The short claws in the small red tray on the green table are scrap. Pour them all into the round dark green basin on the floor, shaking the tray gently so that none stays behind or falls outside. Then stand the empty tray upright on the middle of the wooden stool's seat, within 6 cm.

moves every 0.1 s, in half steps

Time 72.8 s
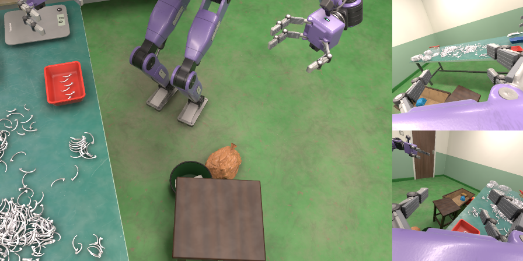C558 R419695466574507433433498426128e375747570 L576688430423509437437504578128e621705550

L500500500500500500460
R497500505 L493502498500500500460
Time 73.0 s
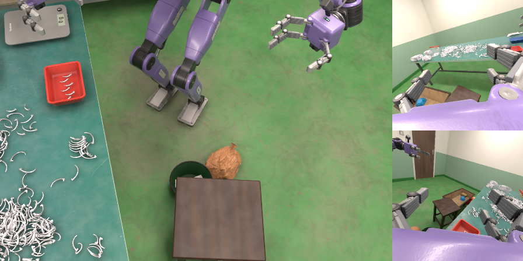C558 R419695466574507433433498426128e375747570 L576688430423509437437504578128e621705550

R496500514500502500500 L482506495501502502460
R492500528500506500500 L462512493
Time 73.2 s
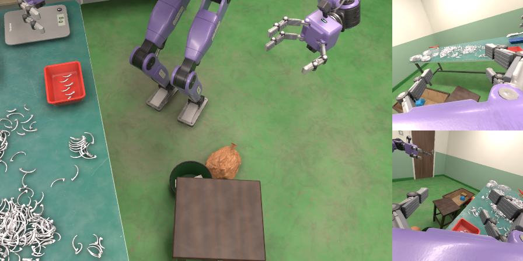C558 R418695468573507432432498427128e375747572 L573689429422508438438504578117e621705549

R488500541500510500500 L445520490499504504460
R484500555500512500500 L427526487499506504460
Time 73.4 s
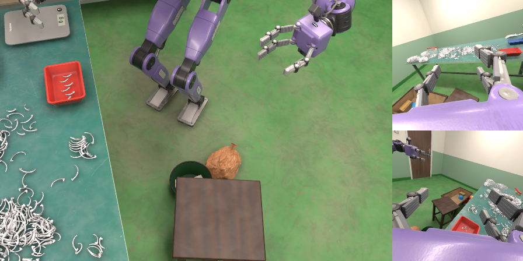C558 R416695474570507429429498430128e376747578 L566692428421507439439503579078e621707548

R479500567500512500500 L414530485500506506460
R477500574500512500500 L407532485500506506474
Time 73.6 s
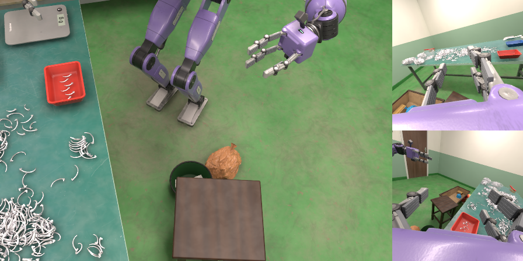C558 R414695481566507425425498434128e379748586 L556695426419505441441501581050e621709544

R478500576500514500500 L403532484500506506500
R478500576500514500500 L404532486502506506500
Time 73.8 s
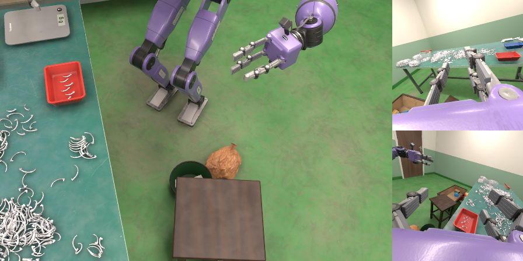C558 R412695488563507422422498437128e383749595 L548698424418503443443501582044e622712539

R476500577500514500500 L404532488502508506500
R476500577499514498500 L402534488501508504500
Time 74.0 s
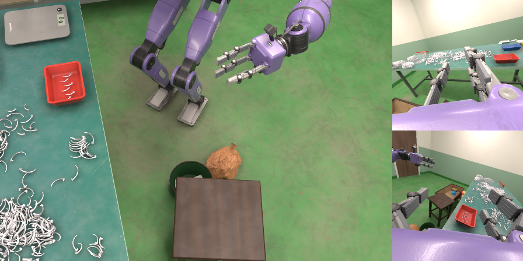C558 R409695499556507418418498443128e388751604 L534702423416501446446498584044e622714533

R476502577499514498500 L402534488501506504500e501506435
R476500577500514500500 L401532493501504504500e500500433
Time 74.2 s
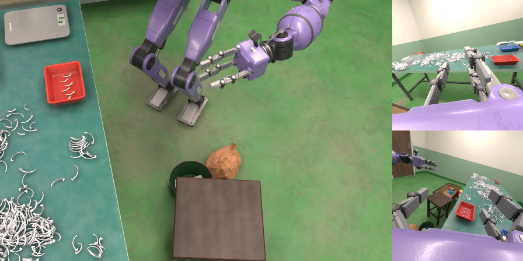C558 R407695505553507415415498447128e395752611 L526705422415500447447498585044e622715526

R478500576500512500500 L402532495501506504500e496504428
R478500576500512500500 L402534495501506504500
